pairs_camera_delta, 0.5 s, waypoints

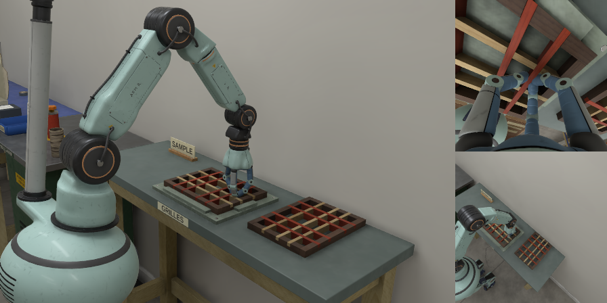R 27 131 1491, -5 95 31, 68 26 -69, 4, tips 0 -12 145, 4 7 142, -5 7 143. Base. Camera 633, 3 -95 -32

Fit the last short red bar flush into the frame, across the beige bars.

position x=+0 y=+0 z=+0 rotation rx=-0.1 ry=-0.2 rz=+0.6 grip=+3 thumb thumb_x=+0 thumb_y=-2 thumb_z=+0 index index_x=+1 index_y=+1 index_z=+0 middle middle_x=-1 middle_y=+1 middle_z=+0 | base forward=+0 left=+0 turn_left=+0.0
